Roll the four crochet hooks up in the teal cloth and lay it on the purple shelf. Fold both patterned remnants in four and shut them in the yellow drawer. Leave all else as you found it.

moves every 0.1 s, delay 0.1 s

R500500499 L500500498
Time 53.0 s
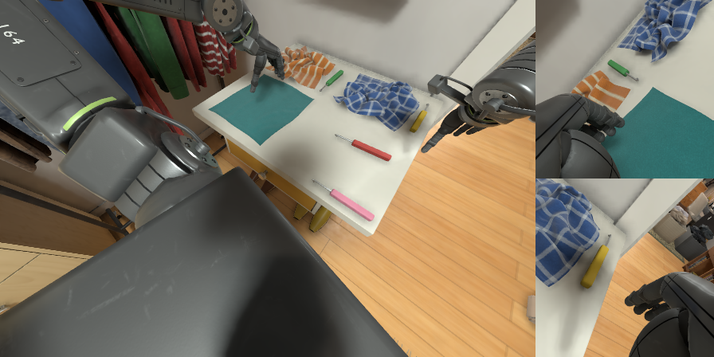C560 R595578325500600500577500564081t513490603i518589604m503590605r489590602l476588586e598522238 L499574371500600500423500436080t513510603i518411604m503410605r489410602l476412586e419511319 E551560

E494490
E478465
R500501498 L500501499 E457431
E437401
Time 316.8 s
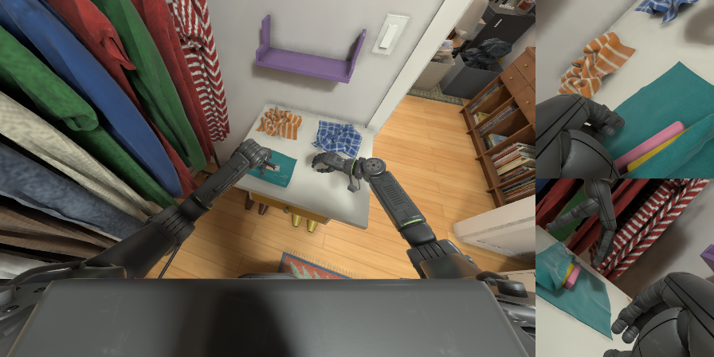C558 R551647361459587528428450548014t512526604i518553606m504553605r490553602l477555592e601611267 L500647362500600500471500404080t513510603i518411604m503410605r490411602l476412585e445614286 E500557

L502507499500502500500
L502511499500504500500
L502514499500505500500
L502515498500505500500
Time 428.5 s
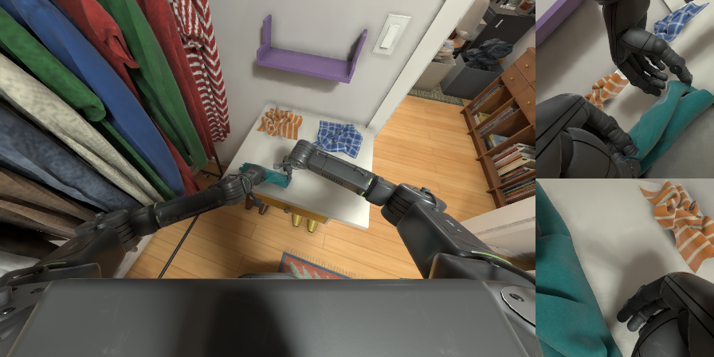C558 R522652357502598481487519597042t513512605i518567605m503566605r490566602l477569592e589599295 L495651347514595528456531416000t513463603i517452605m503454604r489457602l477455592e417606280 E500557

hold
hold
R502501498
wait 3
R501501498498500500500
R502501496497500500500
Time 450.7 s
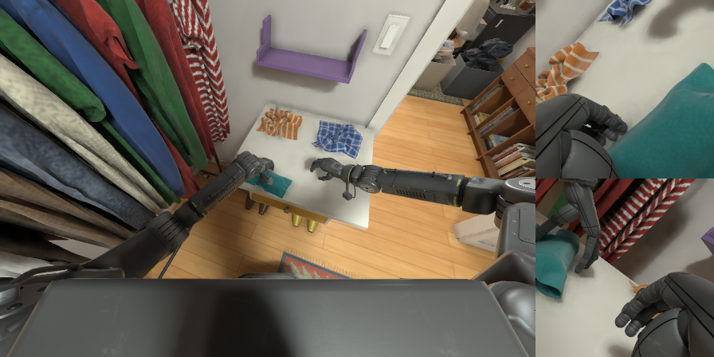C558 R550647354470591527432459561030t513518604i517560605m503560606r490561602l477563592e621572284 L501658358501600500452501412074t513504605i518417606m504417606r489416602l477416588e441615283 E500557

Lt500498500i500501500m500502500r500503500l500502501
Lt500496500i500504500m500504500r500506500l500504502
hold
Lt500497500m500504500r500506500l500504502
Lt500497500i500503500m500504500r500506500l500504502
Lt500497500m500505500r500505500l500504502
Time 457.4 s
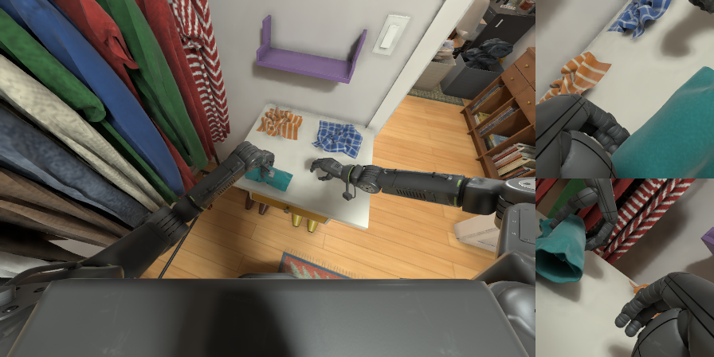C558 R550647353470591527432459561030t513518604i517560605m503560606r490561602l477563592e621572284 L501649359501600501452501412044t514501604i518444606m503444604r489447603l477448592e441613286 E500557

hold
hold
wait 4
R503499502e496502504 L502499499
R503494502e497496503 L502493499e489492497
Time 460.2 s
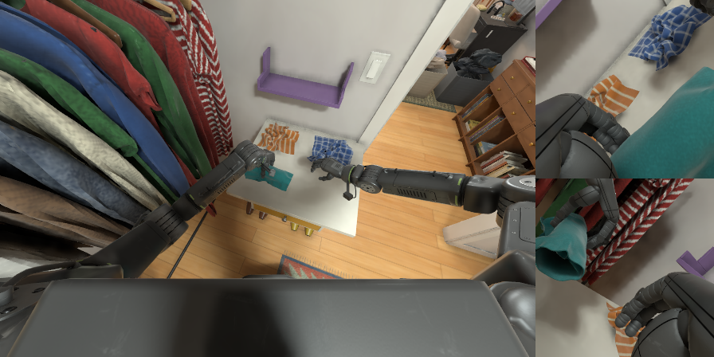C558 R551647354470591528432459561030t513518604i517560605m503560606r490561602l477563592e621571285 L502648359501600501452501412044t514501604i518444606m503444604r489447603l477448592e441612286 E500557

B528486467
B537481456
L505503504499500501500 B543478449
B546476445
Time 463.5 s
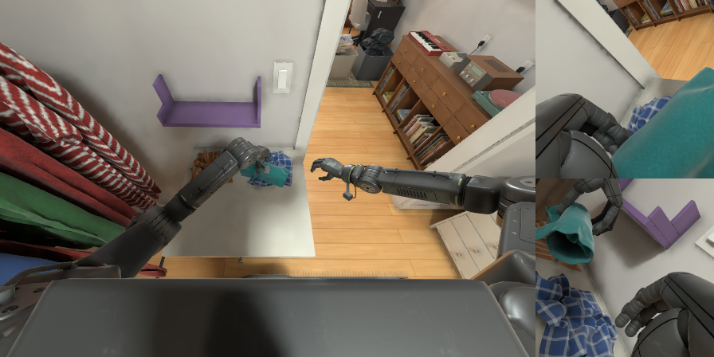C558 R550647353469591527432459561030t513518604i517560605m503560606r490561602l477563592e621571284 L496641360502600505457505410044t514501604i518444606m503444604r489447603l477448592e436612285 E500557

L470466501506492498500
L470466501506491498500
L470466501507491498500
L470467502507491498500
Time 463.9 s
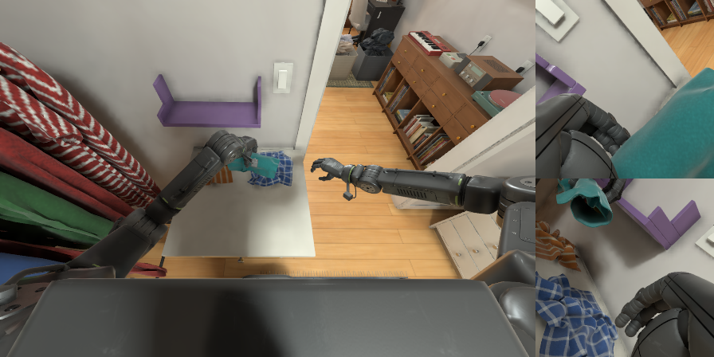C558 R551647353469591527432459561030t513518604i517560605m503560606r490561602l477563592e621571284 L485629360504599513466513407044t514501604i518444606m503444604r489447603l477448592e429611283 E500557

L470468505507492498500
L471469510508492498500
L471471515508492498500
L472472518509492498500m500501500
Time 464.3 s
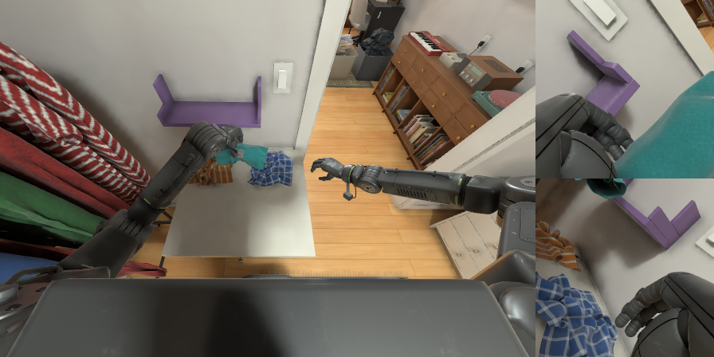C558 R551647353469591527432459561030t513518604i517560605m503560606r490561602l477563592e621571284 L474617363505597522477522405043t514500605i517444606m503445604r489447603l477448592e422609281 E500557

L472473520510492499500t499482500
L472473520510492499500l500501500
L472473520510491499500i500512497
L473474521510491498500
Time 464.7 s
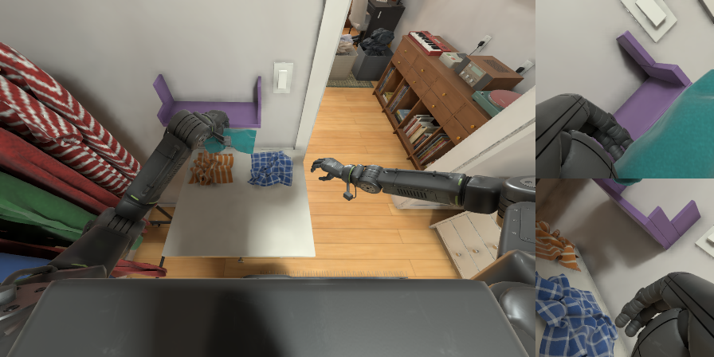C558 R551647353469591527432459561030t513518604i517560605m503560606r490561602l477563592e621571284 L463607370504594533486534407043t514500605i517444606m503445604r489447603l477448592e419606282 E500557

L478480527510493499500
L483488534510494499500
L487494540510495500500i499513496
L489498542510495500500
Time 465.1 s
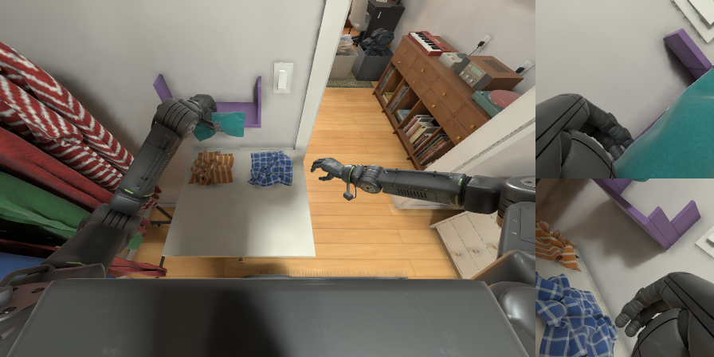C558 R551647353470591527432459561030t513518604i517560605m503560606r490561602l477563592e622571284 L454599381502589546496546411043t514500605i518444606m503445604r489447603l477449592e419604285 E500557

L491499543511496500500
L492501543510496500500e504492511
L495504543509498500500
L499508542507499500500
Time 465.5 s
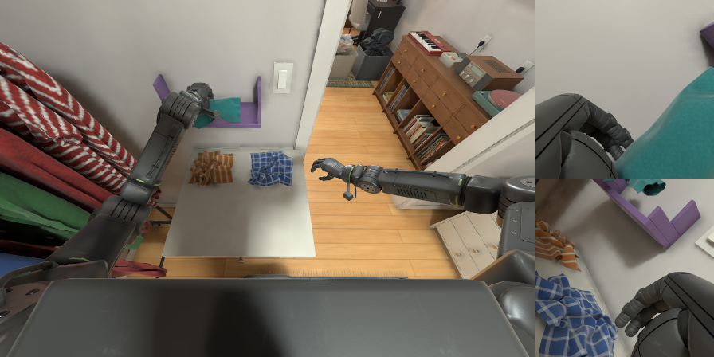C558 R551647353470591527432459561030t513518604i517560605m503560606r490561602l477563592e621571284 L450598395500584555500555416043t514500605i518444606m503445604r489447603l477449592e423603289 E500557

L501509536506500500500
L502508527
L503505515503500500500
L503503506
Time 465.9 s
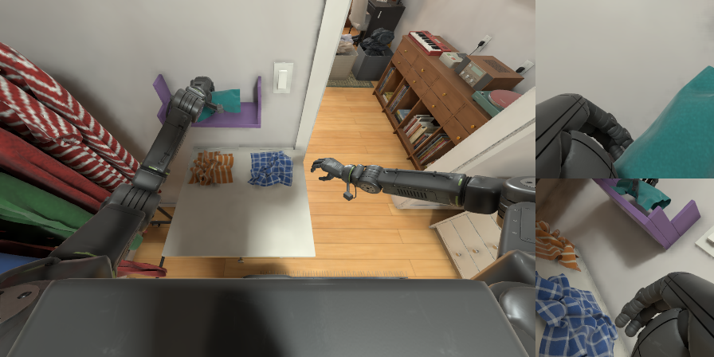C558 R551647353470591527432459561030t513518604i517560605m503560606r490561602l477563592e621571284 L448601409499579561501561421043t514500605i518444606m503445604r489447603l477449592e430599295 E500557

hold
hold
hold
hold
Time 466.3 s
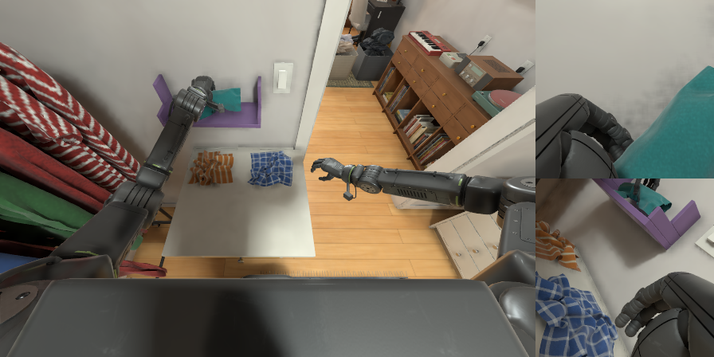C558 R551647353470591527432459561030t513518604i517560605m503560606r490561602l477563592e622571284 L448601411499579562501562421043t514500605i518444606m503445604r489447603l477449592e430599296 E500557

hold
hold
L503500498
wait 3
R497496504501501501500 L502500498
R488490506502502501500
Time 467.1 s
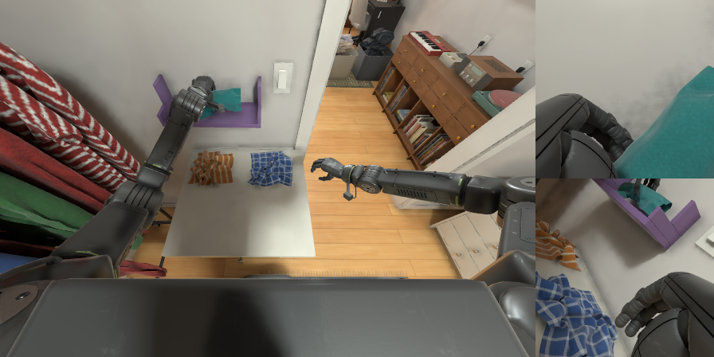C558 R551647353469591528432459561030t513518604i517560605m503560606r490561602l477563592e621571284 L449601410499579562501562421043t514500605i518444606m503445604r489447603l477449592e430599296 E500557

R476483507503502502500
R469476508503503503500
R466472509504504504500
R466470510504505505500
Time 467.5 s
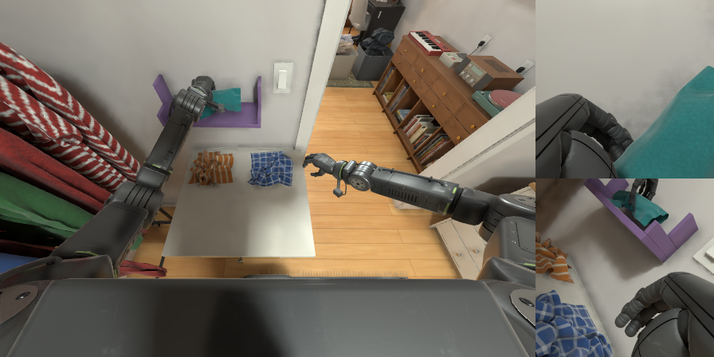C558 R540641355468590531435456562030t513518604i517560605m503560606r490561602l477563592e621580279 L449601410499579562501562421043t514500605i518444606m503445604r489447603l477449592e430599296 E500557

R465469511505506505500
R463469511505506505500
R462470511505506505500
R461469510505505505500
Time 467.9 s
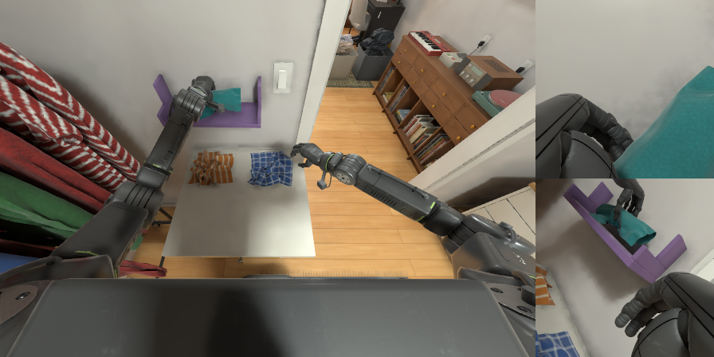C558 R527630358466587537441450564030t513518604i517560605m503560606r490561602l477563592e614595275 L449601410499579562501562421043t514500605i518444606m503445604r489447603l477449592e430599296 E500557

R461469509505505504500
R461470508505505504500
R461470509505505504500
R461471508505505504500
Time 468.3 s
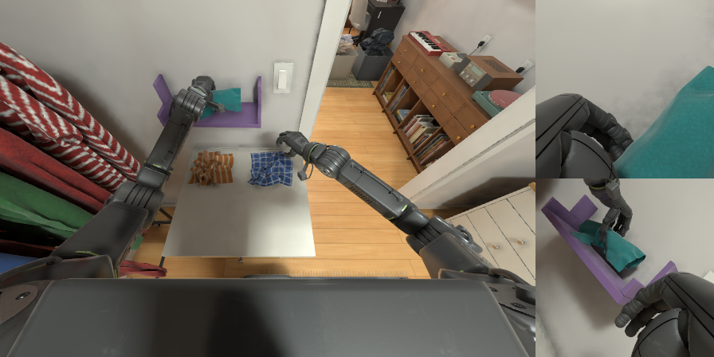C558 R511618362464582544449443564030t513518604i517560605m503560606r490561602l477563592e599607278 L449601410499579562501562421043t514500605i518444606m503445604r489447603l477449592e431599296 E500557

R467475507504505503500
R475481505504504503500
R486489502
hold
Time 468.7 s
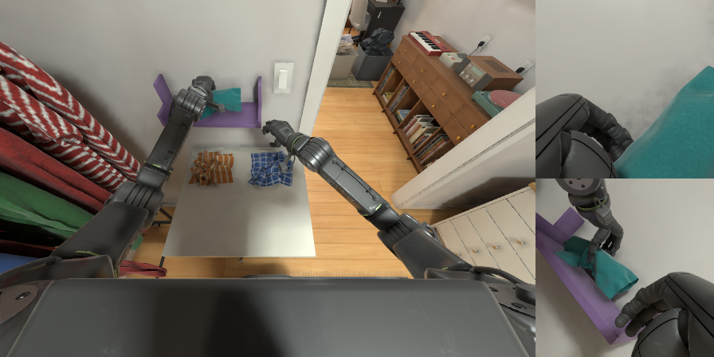C558 R501610365464579549453439564030t513518604i517560605m503560606r490561602l477563592e590611281 L449601410499579562501562421043t514500605i518444606m503445604r489447603l477449592e431599296 E500557

hold
hold
hold
hold
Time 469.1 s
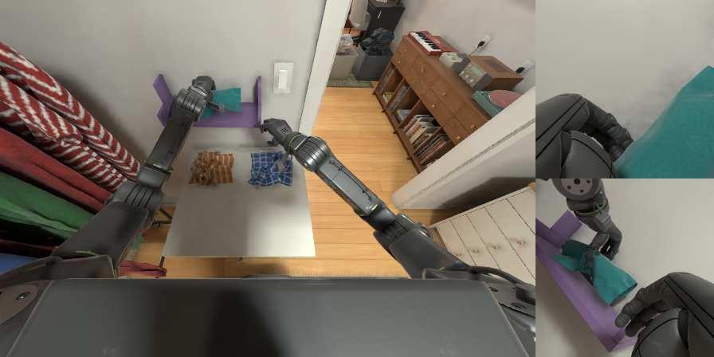C558 R500610365464579550454438564030t513518604i517560605m503560606r490561602l477563592e588612281 L449601410499579562501562421043t514500605i518444606m503445604r489447603l477449592e431599296 E500557

hold
hold
R504501500
R504502500
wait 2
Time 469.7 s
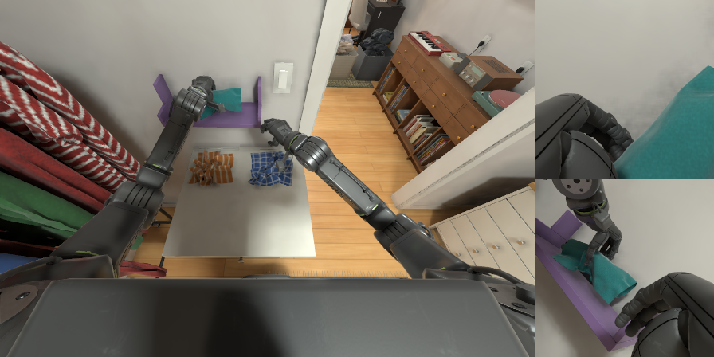C558 R501610365464579550454438564030t513518604i517560605m503560606r490561602l477563592e588612282 L449601410499579562501562421043t514500605i518444606m503445604r489447603l477449592e431599296 E500557

R502501499
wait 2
L503499499502500502500
L503496499504500504500
L503493499507500507500
L503491500509501508500t500485498i500511498m500507499r500502499l500504500
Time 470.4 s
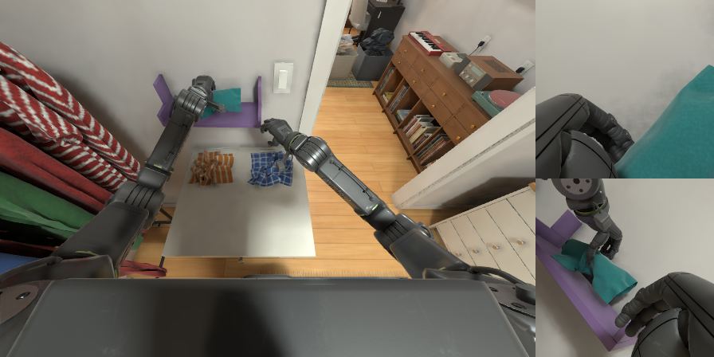C558 R501610365464579550454438564030t513518604i517560605m503560606r490561602l477563592e588612282 L449601411498577563500563423030t513491605i517452604m503445604r490450602l477449592e431600296 E500557

L503493500509501508500t500489497i500509499m500510499l500509500
L503495500507501506500t499498500i500496503m500500501r500502500l500505500
L503497499504500504500t499498501i500497502m500501501r500504501l500504500
L503499499502500502500t500498501i500497502m500503501l500501500
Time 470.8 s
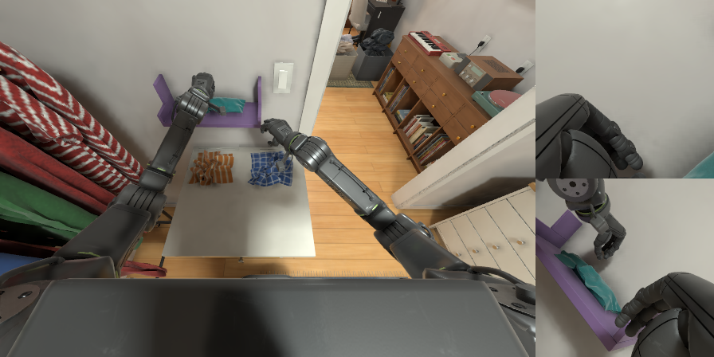C558 R501610365464579550454438564030t513518604i517560605m503560606r490561602l477563592e588612282 L449597411492570570493570429007t513477603i517461603m503452604r490452601l477456592e432601295 E500557

Lt500495501m500504501r500505500
Lt500494500m500505500
R502500498 L501499498t500494500m500505500
Lt500496500i500498500m500500499r500497500l500497500
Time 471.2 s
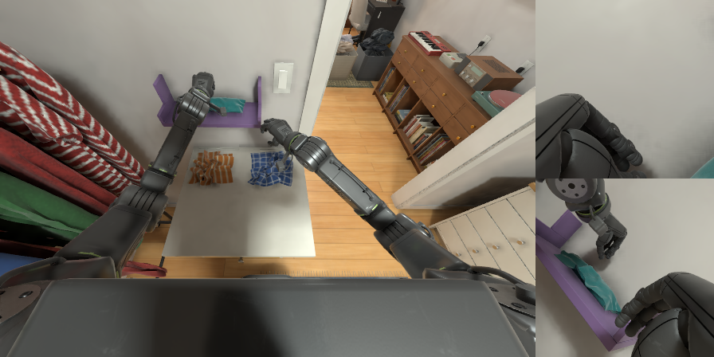C558 R501610365464579550454438564030t513518604i517560605m503560606r490561602l477563592e588612282 L449597411491569572492571430005t513474605i517458605m503454605r490457602l476457592e432602295 E500557

L500500493499501499500t500504500i500487501m500490500r500490500l501491500
R502501499 L498501486497502497500t500511500i500483501m500485500r500486500l500484500
L494501474494503495500t500516500i500482500m500483500r500485500l500481500
L490501464491505493500t500513500i500485499m500485500r500484500l500487500
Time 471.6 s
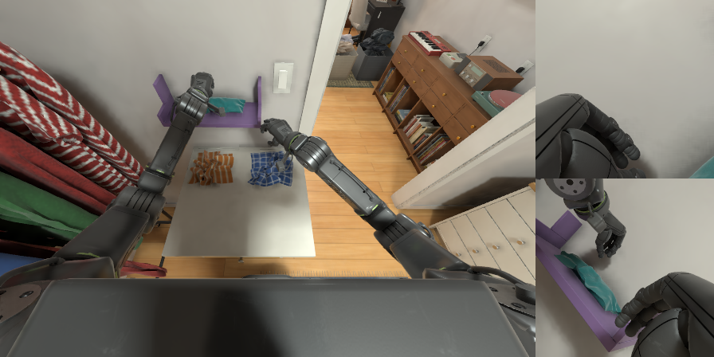C558 R500610365464579550454438564030t513518604i517560605m503560606r490561602l477563592e588612281 L448597408493571570493570429019t513477605i517445606m503446605r490447602l477445592e428602292 E500557

L490503456489506493500r500489500l500490500
L490505453488505494500
L492507452488502496500
L493510453488500498500t500501500r500499500
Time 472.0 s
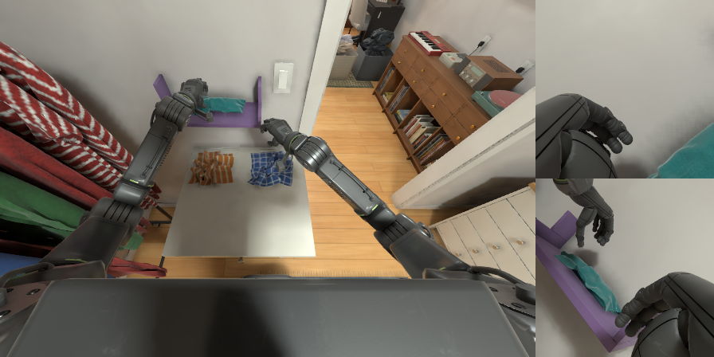C558 R500609365464579550454438564030t513518604i517560605m503560606r490561602l477563592e588612282 L445597396502578563494563423041t513487604i518434605m503434605r490434602l476433592e418602285 E500557

L494511453488499500500
L494512454489499501500
L495511459490499501500
L496509466492499501500
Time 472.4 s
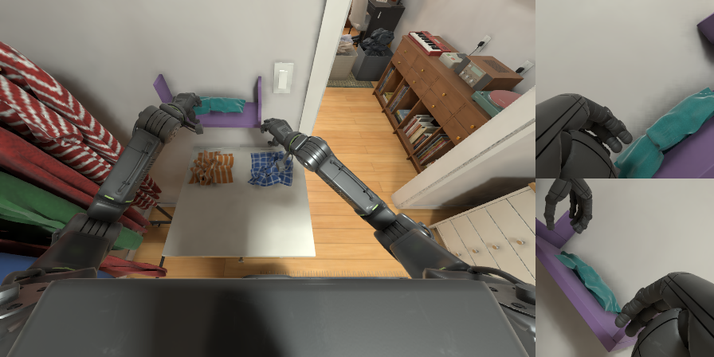C558 R501610365464579550454438564030t513518604i517560605m503560606r490561602l477563592e588612282 L442601380503585552496552415042t513488604i518433605m503433605r490433602l476432592e409602276 E500557

L498506478
L501504489497500501500
hold
hold
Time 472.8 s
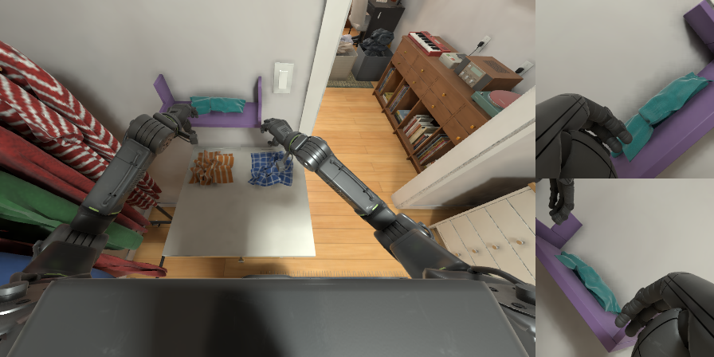C558 R501609365464579550454438564030t513518604i517560605m503560606r490561602l477563592e588612282 L440603371502589546497547412042t513488604i518433605m503433605r490433602l476432592e405602271 E500557

L502501499499500500500
hold
hold
R505507498498502499500t500496500i500504500m500504500r500504500l500504500 L506508497499501500500e487493490
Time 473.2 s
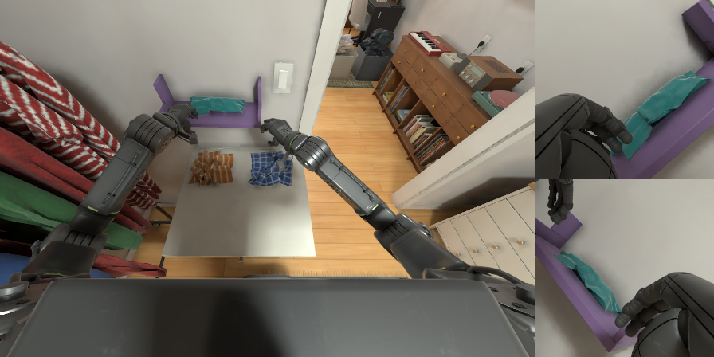C558 R501610365464579550454438564030t513518604i517560605m503560606r490561602l477563592e588612282 L440603370502589546497546411042t513488604i518433605m503433605r490433602l476432592e405602271 E500557

R510513497496505498500t500494500i500506500m500506500r500506500l500506500 L510516495497503501500e488494488
R516523495492508496500 L516527491495506501500
R520529493490511496500 L520535488493507501500
R523533492489513495500 L522541486492508501500
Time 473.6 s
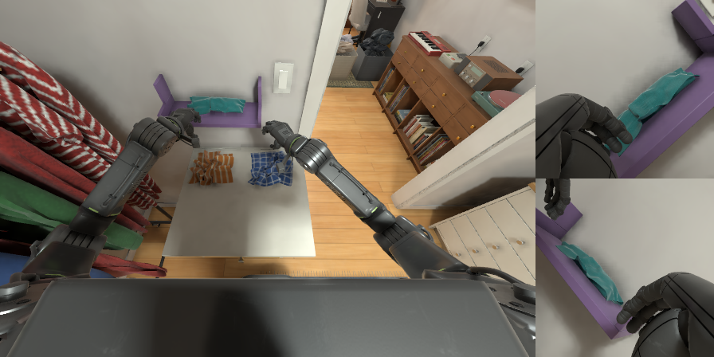C558 R504615364469583547456444570041t512513604i517566605m503566606r490567602l477569592e588614279 L443609369503591542493542410042t513488604i518433605m503433605r490433602l476432592e405603269 E500557

R524535492488513494500 L523543486491508501500
R524536492488513494500 L523542487491509502500
R524536492487513494500 L523542487491509502500
R523537494488514494500 L523543488492509502500
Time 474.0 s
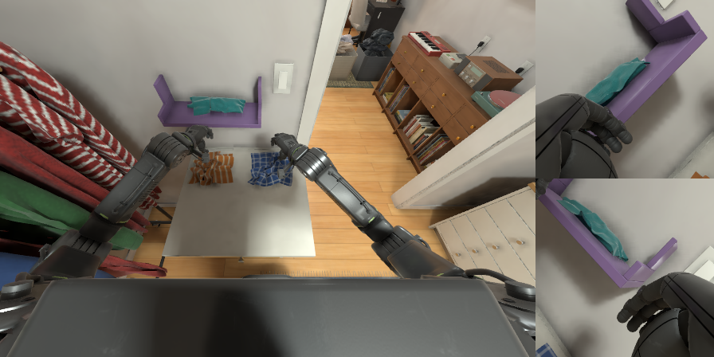C558 R511625362480589540464455582042t512512604i517566605m503566606r490567602l477569592e587616275 L449622365505594534484534407042t513488604i518433605m503433605r490433602l476432592e406605268 E500557

R523539496488513495500 L522543490493509501500
R521543502488513496500 L522544494494510501500
R520547508488512497500 L522544498495511501500
R518549512488512498500 L523545500496511502500
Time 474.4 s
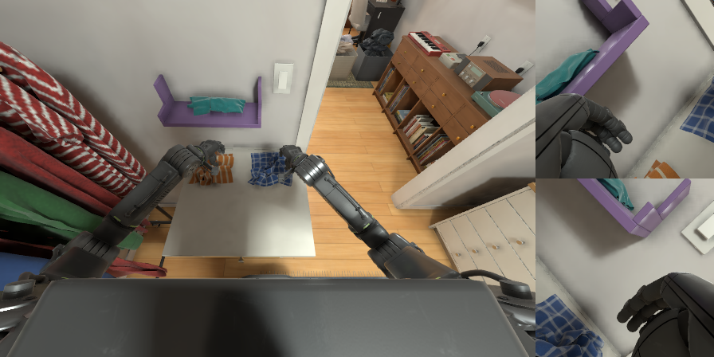C558 R519638360491595529475470592042t512512604i517566605m503566606r490567602l477569592e584619272 L456637361507597525474525407042t513488604i518433605m503433605r490433602l476432592e409608268 E500557

R518550514488512498500e472501515 L522545501497511502500
R518551514488511498500 L522545501497511502500
R518549513489511498500 L521543501497511501500
R515542511491509499500 L519536501497509501500
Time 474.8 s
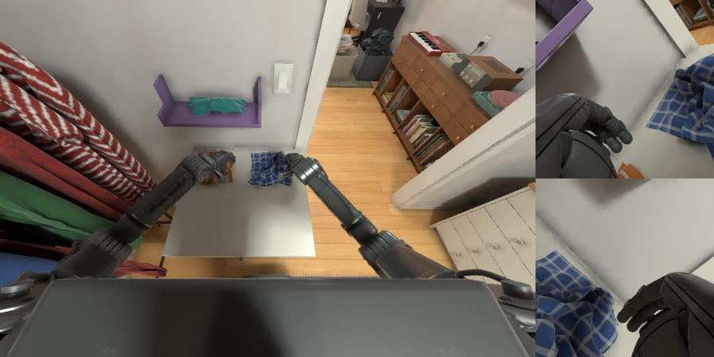C558 R525656365497599515488485598042t512512604i517566605m503566606r490567602l477569592e579619274 L464652362508598519461521410042t513488604i518433605m503433605r490433602l476432592e414610270 E500557

R512532508493508499500 L515528500498507501500
R508519504 L509517499
R504509501 L506508498
L503502497500501500500
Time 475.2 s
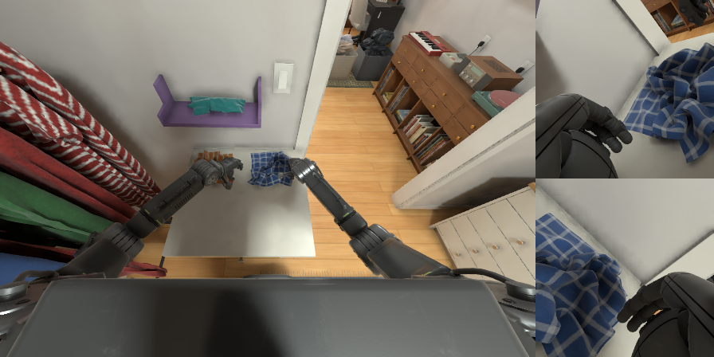C558 R529668368499600506498494600042t512512604i517566605m503566606r490567602l477569592e574619277 L468663362508598516453518414042t513488604i518433605m503433605r490433602l476432592e418611273 E500557

hold
hold
hold
hold
Re490502506 L503500499e488496500
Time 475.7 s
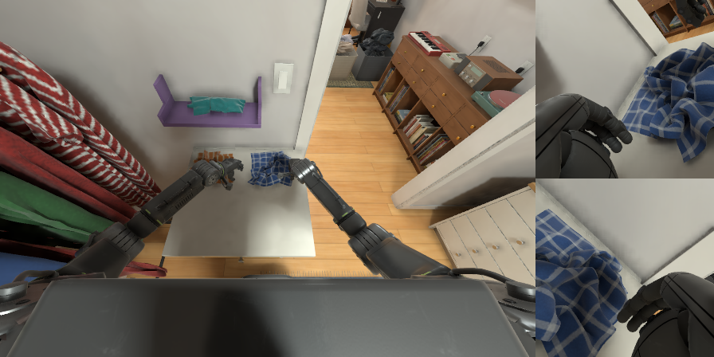C558 R529668368500600506498494600042t512512604i517566605m503566606r490567602l477569592e573619278 L469663362509598516452518414042t513488604i518433605m503433605r490433602l476432592e419611274 E500557

R502500499e491506506 Le487499500
Re491510507 Le485503500
Re491514507 Le485506499
R501500499e491517507 L502500498e484508499
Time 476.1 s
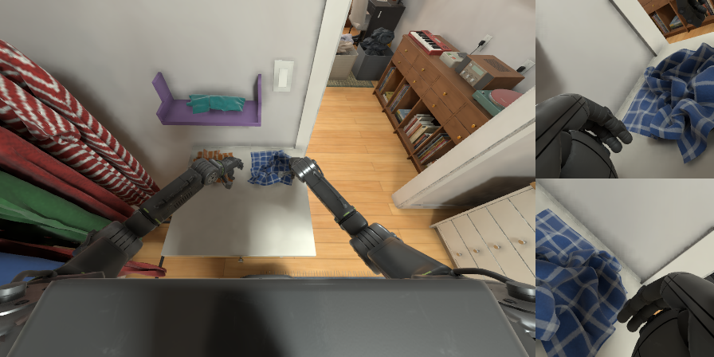C558 R529665368500600506498494600042t512512604i517566605m503566606r490567602l477569592e575618278 L469660363509598516452518414042t513488604i518433605m503433605r490433602l476432592e417610274 E500557

Re491519508 Le483510499
Re492520509 Le483512499
Re492521510 Le483513500
Re491522510 Le484513500
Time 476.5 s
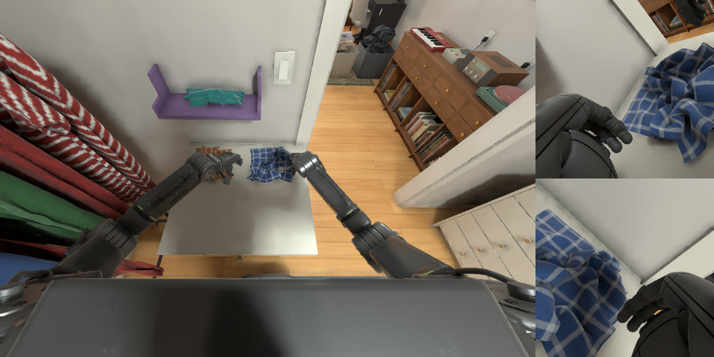C558 R529657368500600506498494600042t512512604i517566605m503566606r490567602l477569592e576618279 L469652363509598516452518414042t513488604i518433605m503433605r490433602l476432592e415608275 E500557

Re490522510 Le484513500
Re490521511 Le485513500
Re490519511 Le485511499
R501502499e489516511 L502501498e486509499
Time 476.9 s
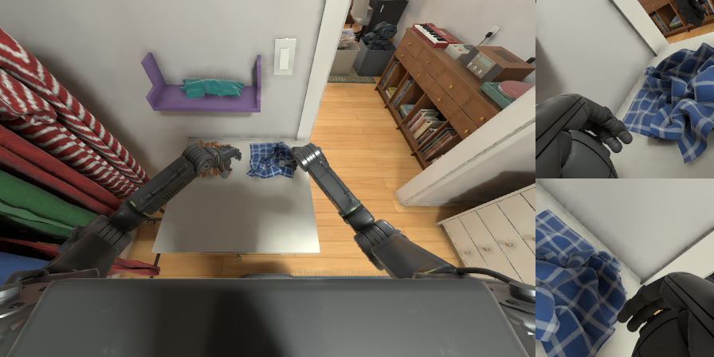C558 R529648368500600506498494600042t512512604i517566605m503566606r490567602l477569592e577617280 L469643362509598516452518414042t513488604i518433605m503433605r490433602l476432592e412605276 E500557

Re488513511 Le487507498
L502502499
Re488506509 Le489501497
hold
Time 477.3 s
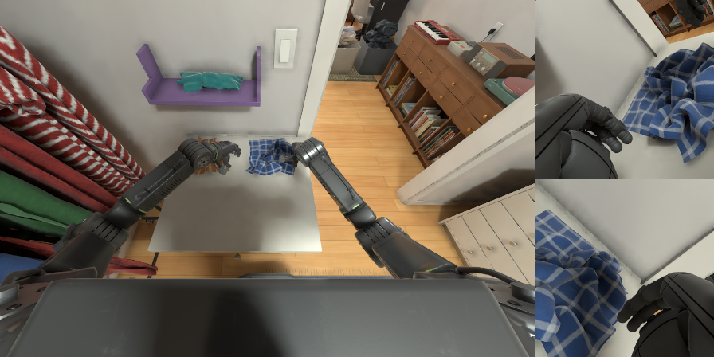C558 R528644368500600506498494600042t512512604i517566605m503566606r490567602l477569592e577616281 L468639362509598516452518414042t513488604i518433605m503433605r490433602l476432592e411604277 E500557

R502502499
hold
hold
R500507501499502500500 L506505497502499499500t500499500i500501500m500501500r500501500
R499513502498505500500 L511508496505498497500t500495500i500505500m500505500r500505500l500503500
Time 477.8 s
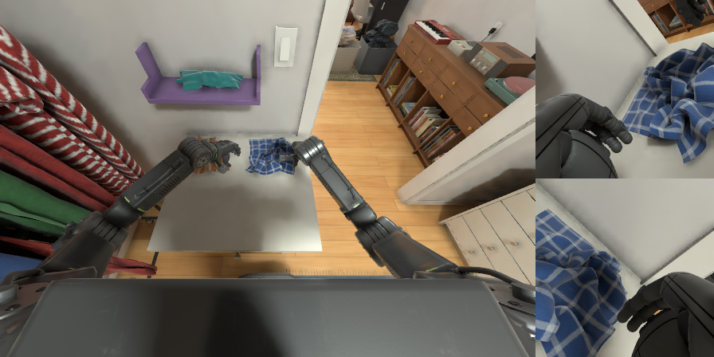C558 R529643368500600506498494600042t512512604i517566605m503566606r490567602l477569592e577616281 L468638362509598516452518414042t513488604i518433605m503433605r490433602l476432592e411604278 E500557

R497521505497508500500e478497513 L518514495510496495500
R496527507497510500500e477494516 L523518494513495494500t500495500i500505500m500505500r500505500l500503500
R496529509497511500500e474493517 L527521492515494493500t500495500i500502500m500501500r500502500l500503500
R496529508497511501500 L529521492516494493500t500499500i500501500m500501500l501501500
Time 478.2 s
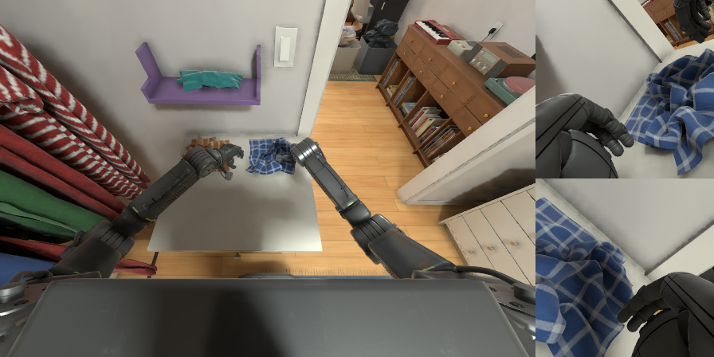C558 R527649370500600503506497600042t512512604i517566605m503566606r490567602l477569592e574615283 L473642362513596525457528414033t513484605i517438605m503438605r490438602l476435592e415609273 E500557

R498524505 L529521492517494492500t500497499i500502500m500501500l501502500
R499518502499504500500 L527522492517494492500t500501500i500501500m500501500
R501514500 L521524494516493493500
R501512499 L515526497515493495500i500499500
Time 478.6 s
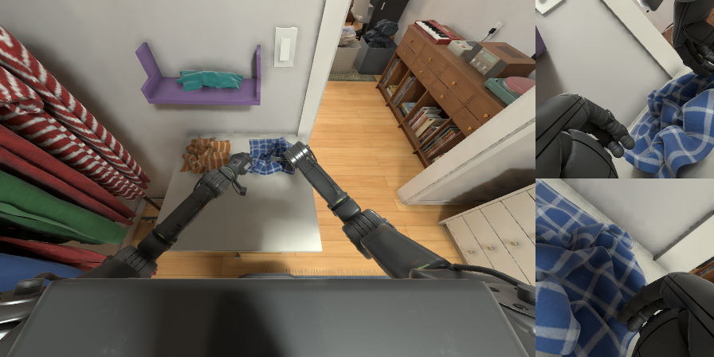C558 R526658372500600500516500599042t512512604i517566605m503566606r490567602l477569592e568615286 L484649360519586547468551420028t513481604i517440605m503439605r490439602l477437592e432623258 E500557

R502511499 L510523499513493496500
R502509499 L507519499510495497500
L505512499
hold
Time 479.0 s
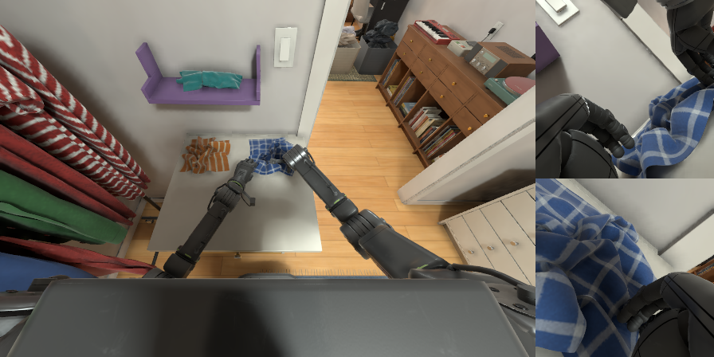C558 R526661373500600500517500599041t512512604i517566605m503566605r490567602l477569592e568615286 L487655361520578559475562426030t513482605i517439605m503440605r490439602l477437592e444628251 E500557

Rm500501500
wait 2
R501503498i501501500 L501501499
hold
L500502499
hold
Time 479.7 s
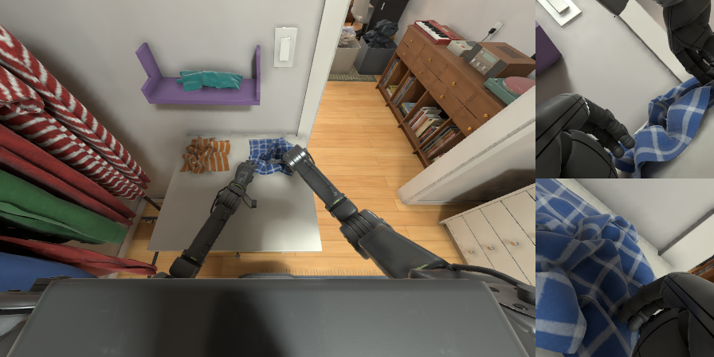C558 R526661373500600500517500599042t512512604i518567605m503566605r490567602l477569592e568615286 L487657361520577561476564427030t513482605i517439605m503440605r490439602l477437592e446628250 E500557

hold
Rm501501501
Ri500500501
hold
Rt501500500 L501501500
L502501501501499500500t500502500i500498500m500498500r500498500l500498500
Rm500501500 L503501503502498500500
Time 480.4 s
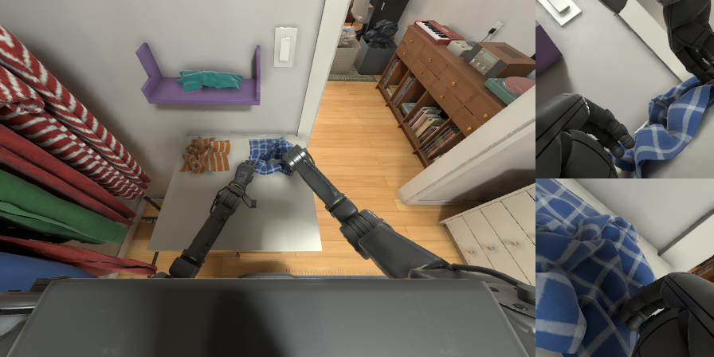C558 R526661373500600500517500599042t513512604i518567606m504567605r490567602l477569592e568615286 L487657361519577561477564427030t513482605i517439605m503439605r490439602l477437592e446628250 E500557

L505501505503497499500
L507501508504497499500
Ri500500499m499501500 L507501510504497499500
L506501510504498499500
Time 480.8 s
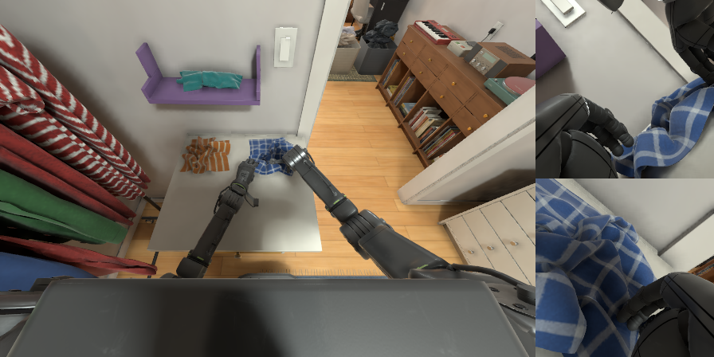C558 R526661373500600500517500599042t513512604i518567606m504567605r490567602l477569592e568615286 L488657363518574564479567428033t512484605i518437605m503438605r490437602l477436592e451629250 E500557

L505502509502498499500
L504502507
Rt499500500 L503501505501499500500
R502503499
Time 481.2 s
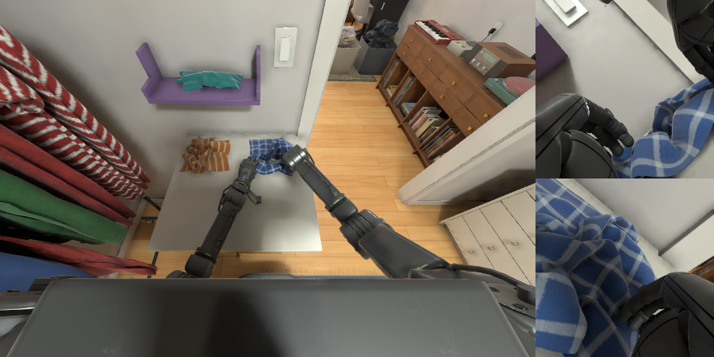C558 R526661373500600500517500599042t513512604i518567605m503567605r490567602l477569592e568615286 L489657366518573566482569430034t512484605i518437605m503438605r490437602l477436592e457628252 E500557

L502501501
Rm500500501
hold
Rt500500501
Rt500503500i500498500m500498500r500497500l500497500 Lt500497500i500502500m500503500r500503500l500501500
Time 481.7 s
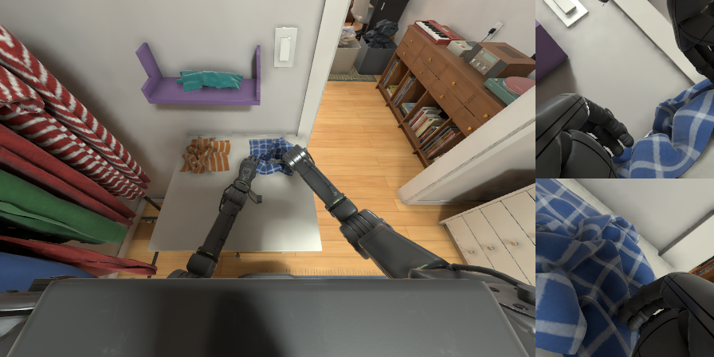C558 R526661373500600500517500599042t512512605i518567605m503566605r490567602l477569592e568615286 L489657367518572567482569430033t512484604i518437605m503438605r490437602l477436592e458628252 E500557

R502503499t500505500i500496500m500495500r500495500l500495500 Lt500494500i500505500m500505500r500505500l500503500
R502503500i500495501r500495500l500495500 Lr500505500
R502503501t500505500i500496500m500495500r500495500l500495500 Lt500495500i500505500m500505500r500505500l500503500
R502503502t500505500i500495500m500495500r500495500l500495500 Lt500496500i500505500m500505500r500505500l500503500
R503503502t500505500i500495500m500495500r500495500l500495500 Lt500496500i500505500m500505500r500505500l500504500
